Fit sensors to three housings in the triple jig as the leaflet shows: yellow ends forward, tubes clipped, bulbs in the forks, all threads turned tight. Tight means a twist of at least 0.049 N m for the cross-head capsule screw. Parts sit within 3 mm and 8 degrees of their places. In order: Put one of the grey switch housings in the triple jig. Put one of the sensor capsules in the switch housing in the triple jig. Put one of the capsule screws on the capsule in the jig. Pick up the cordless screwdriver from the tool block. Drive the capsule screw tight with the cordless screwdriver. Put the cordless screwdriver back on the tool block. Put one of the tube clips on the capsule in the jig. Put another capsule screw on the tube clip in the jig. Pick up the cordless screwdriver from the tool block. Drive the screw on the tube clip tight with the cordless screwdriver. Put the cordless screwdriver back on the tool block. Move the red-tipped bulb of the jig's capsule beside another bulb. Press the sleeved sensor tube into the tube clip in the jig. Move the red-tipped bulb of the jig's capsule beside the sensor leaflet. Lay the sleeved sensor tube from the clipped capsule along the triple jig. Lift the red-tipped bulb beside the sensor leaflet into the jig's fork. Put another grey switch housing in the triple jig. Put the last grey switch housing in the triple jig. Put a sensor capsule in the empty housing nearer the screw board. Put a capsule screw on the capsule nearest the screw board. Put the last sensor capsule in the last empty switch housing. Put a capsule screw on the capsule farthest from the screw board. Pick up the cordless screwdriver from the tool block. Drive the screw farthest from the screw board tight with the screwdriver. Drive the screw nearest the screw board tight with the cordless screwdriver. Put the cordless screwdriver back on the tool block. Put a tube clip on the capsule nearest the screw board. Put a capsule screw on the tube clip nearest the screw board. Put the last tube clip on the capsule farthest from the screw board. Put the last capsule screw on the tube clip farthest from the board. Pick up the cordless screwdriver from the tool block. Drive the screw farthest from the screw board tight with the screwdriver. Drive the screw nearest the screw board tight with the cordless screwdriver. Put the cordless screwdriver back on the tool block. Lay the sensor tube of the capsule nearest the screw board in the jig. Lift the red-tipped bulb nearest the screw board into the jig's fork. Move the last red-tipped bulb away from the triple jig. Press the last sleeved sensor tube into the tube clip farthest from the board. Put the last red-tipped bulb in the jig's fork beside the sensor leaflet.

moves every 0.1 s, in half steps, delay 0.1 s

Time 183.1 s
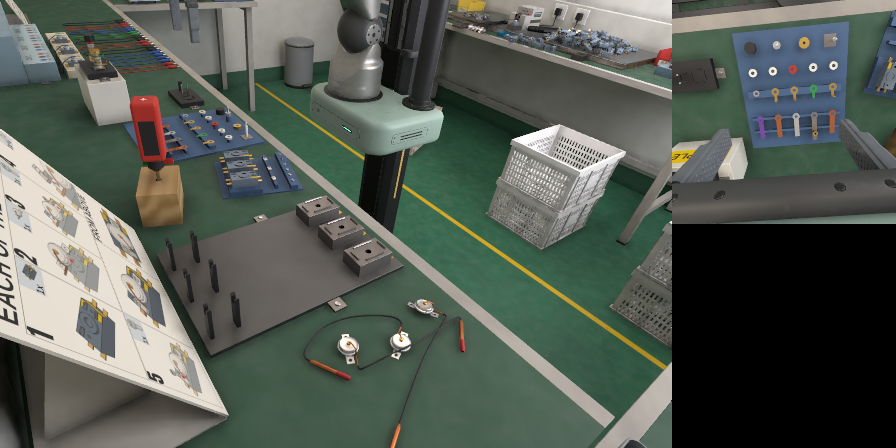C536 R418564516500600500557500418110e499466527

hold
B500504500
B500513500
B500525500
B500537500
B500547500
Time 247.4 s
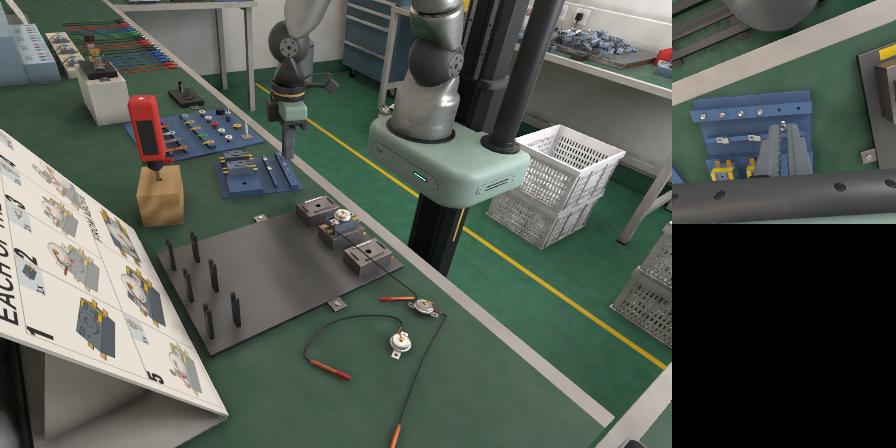C536 R484605454500600499534499406006e529470462

R540480407502486499500
R543492402500486500500
R543496402500486500500
R543494402500486500500
R543494402499486498500
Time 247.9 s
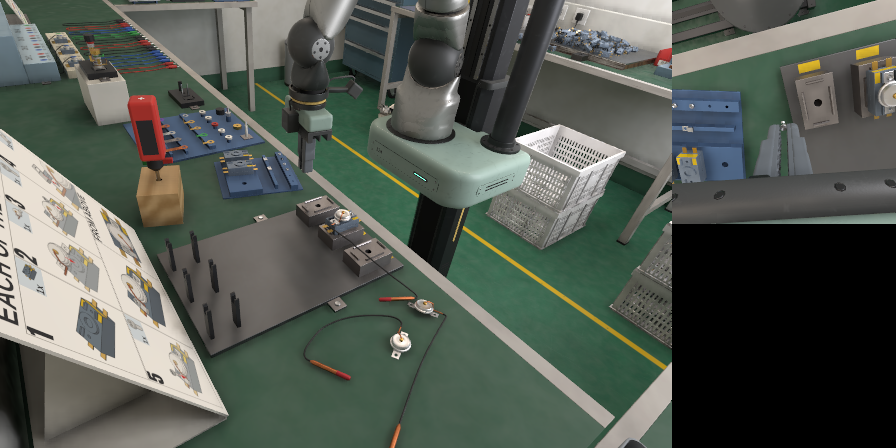C536 R496601429500600500546500411006e540468458

R543496402499486498500
R540500404500486500500
R538508411500488500500
R525524443497492500500e504518455
R511534475e495518463
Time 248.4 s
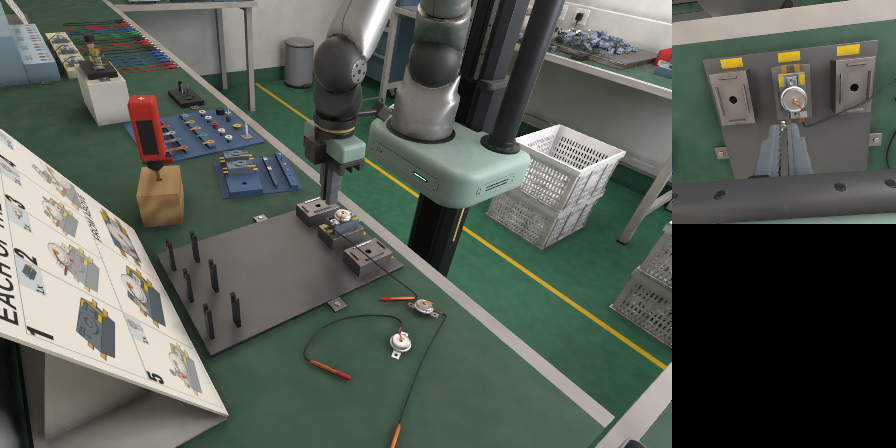C536 R506601405500600501556501417006e543471447

R503524495
R498508501500500500500
hold
R500500500
hold
R502506499
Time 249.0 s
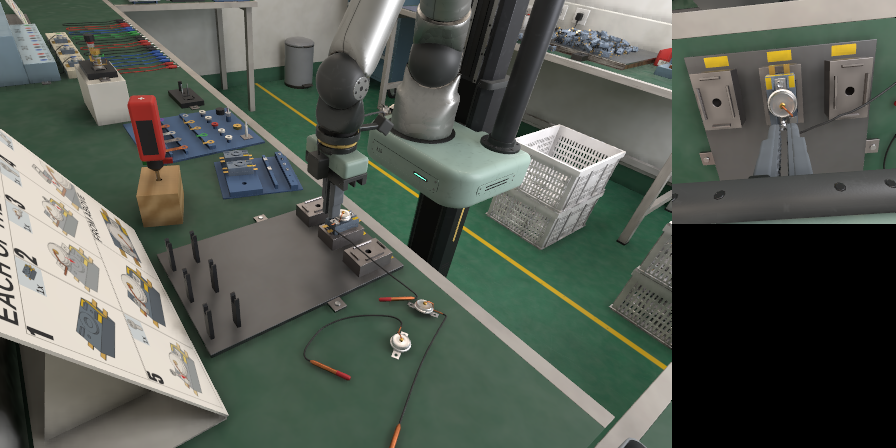C536 R507606402500600500557500418006e543474442

R500512497
R500510500
R501504502
R501506502
R500510500
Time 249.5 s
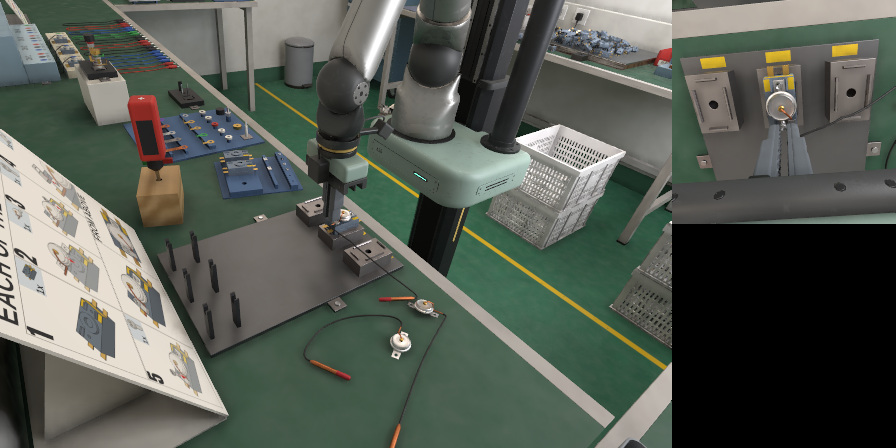C536 R508607402500600500557500418006e542475441

hold
R501502502
hold
hold
R500500500500500500509
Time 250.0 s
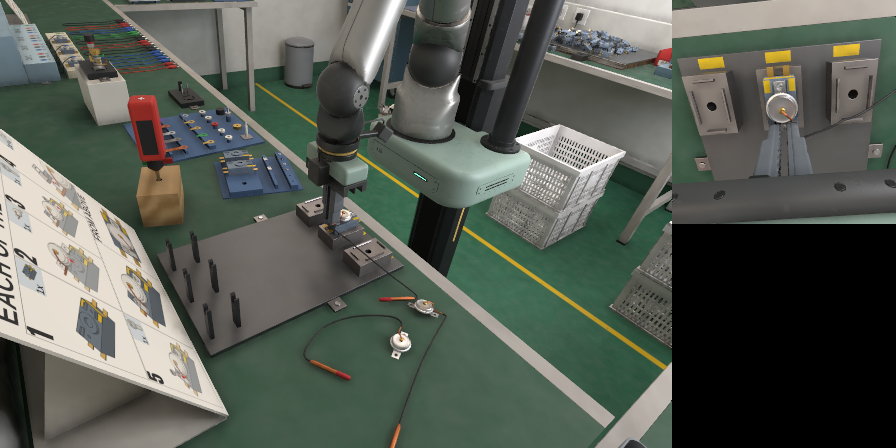C536 R508609402500600500557500418006e542475440

hold
hold
hold
R500490500
R500472500
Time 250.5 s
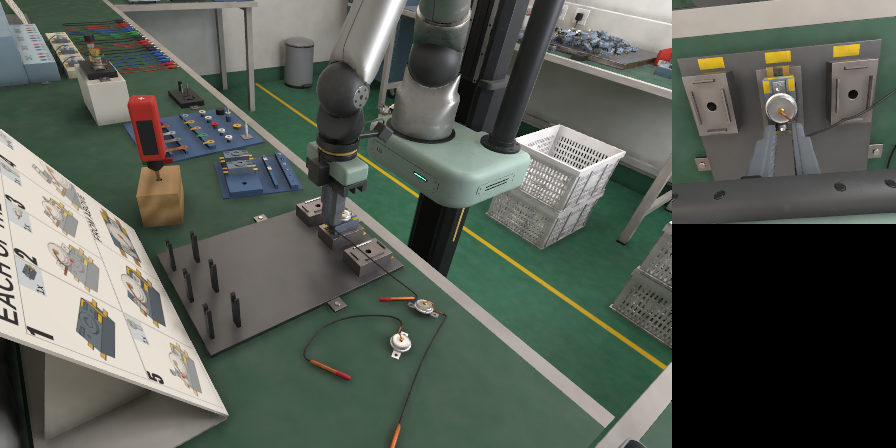C536 R508609402500600500557500418015e542475440

R484456500500494500500
R455448499500482500500
R429448497500472500500
R419454497500468500500
R412458498500466500500
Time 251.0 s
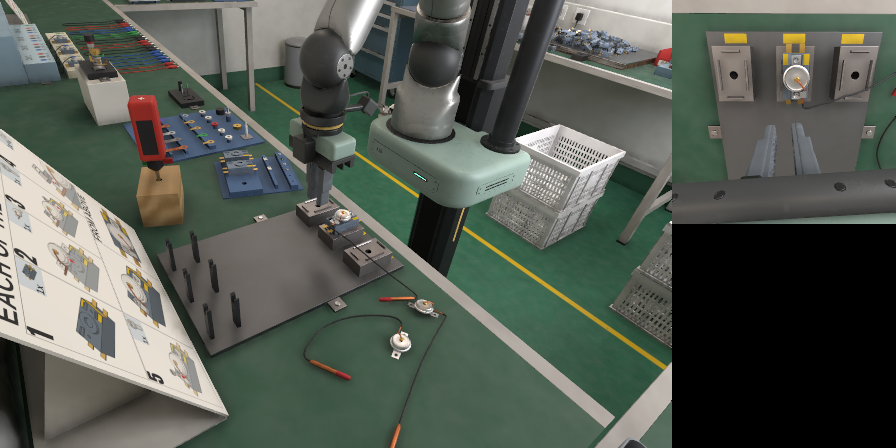C536 R499597402500600500567500426015e541472447

R409460498500464500500
R411458496501464502540
R414458497501466502540
R412460498500466500540
R411460496500464500514
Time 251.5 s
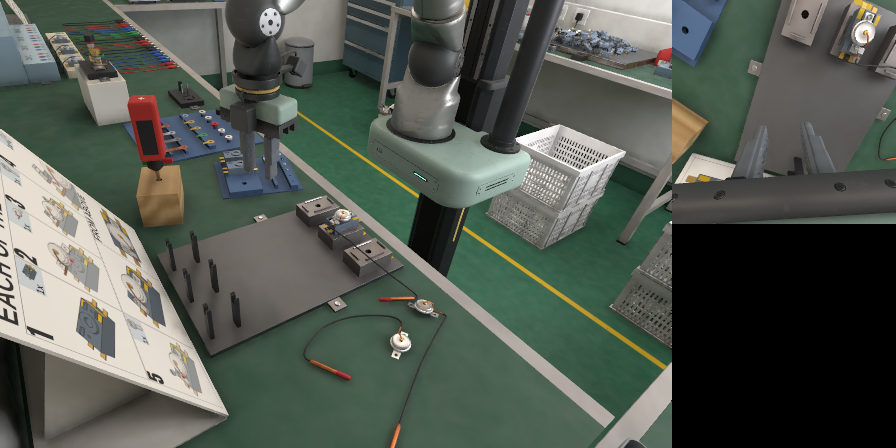C536 R475585401500600500588500452048e531474448

R412460498500464500500
R413458505500466500500
R416458515498466501500
R419458528498466501500
R424460543500466500500
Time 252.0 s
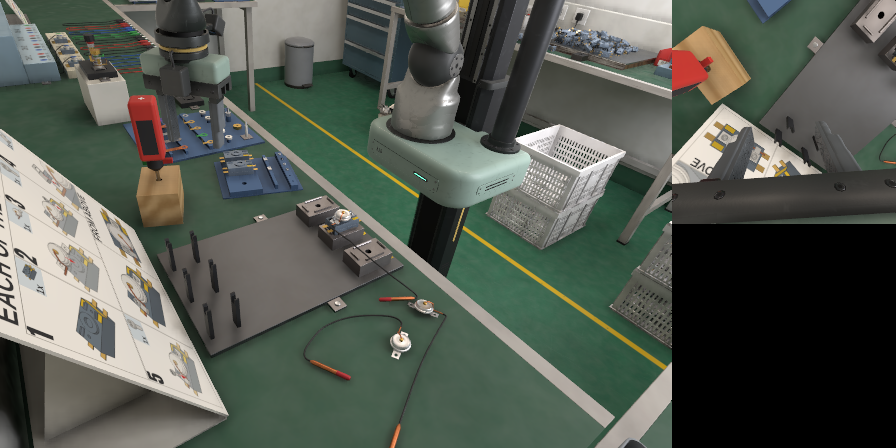C536 R450574401500600500599500484062e519480448

R430460556500464500500
R435460565498466501500
R437462568498468501500
R447476558500474500500
R467496538501482502500
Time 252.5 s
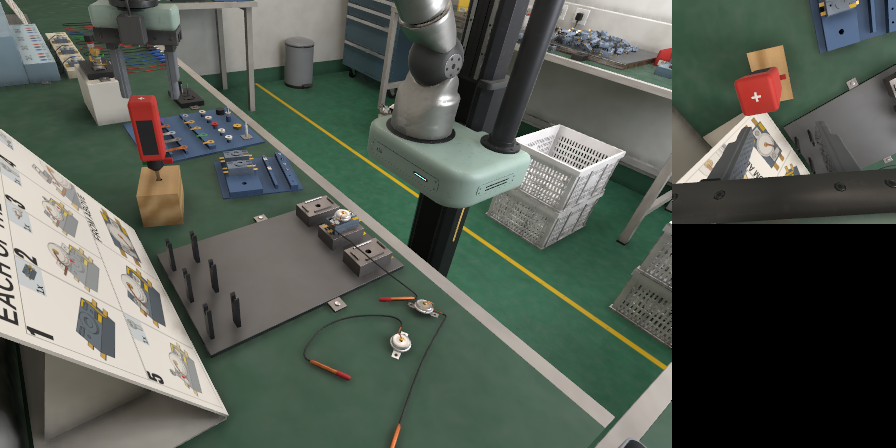C536 R431562417500600499598500517062e510482455

R484508518501490502500
R495506507
hold
R500500500
hold
